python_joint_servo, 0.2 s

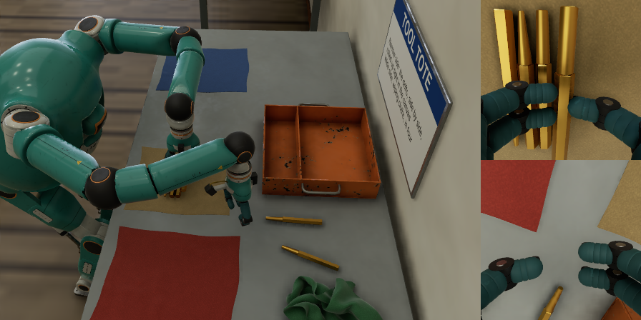R joints 114 62 -68 67 92 -98 -89, 639 -275 60, -1 0 -100, -50 87 0, 28, tips 0 -23 130, 12 22 131, -12 22 131. L joints 128 22 -78 80 -82 89 91, 463 -122 31, 0 0 -100, 100 9 0, 8, tips 0 14 130, 12 -11 131, -12 -11 131. Torso joints 340. Base. Camera 760 -1021 1022, -11 69 -71, 99 15 0
right.servo_j([1.989, 1.083, -1.188, 1.163, 1.614, -1.714, -1.555])
right.gripper.move(0.028)
right.move_thumb(0.000, -0.023, 0.130)
right.move_index(0.012, 0.022, 0.131)
right.move_middle(-0.012, 0.022, 0.131)
left.servo_j([2.235, 0.390, -1.363, 1.401, -1.428, 1.551, 1.582])
left.gripper.move(0.008)
left.move_thumb(0.000, 0.014, 0.130)
left.move_index(0.012, -0.011, 0.131)
left.move_middle(-0.012, -0.011, 0.131)
torso.move(0.340)
base.move(0.000, 0.000, 0.000)

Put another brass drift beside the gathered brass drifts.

right.servo_j([1.989, 1.084, -1.188, 1.164, 1.614, -1.714, -1.555])
right.move_middle(-0.012, 0.022, 0.130)
left.servo_j([2.231, 0.378, -1.367, 1.393, -1.434, 1.542, 1.595])
left.gripper.move(0.000)
left.move_thumb(0.000, 0.007, 0.125)
left.move_index(0.012, -0.006, 0.128)
left.move_middle(-0.012, -0.004, 0.127)
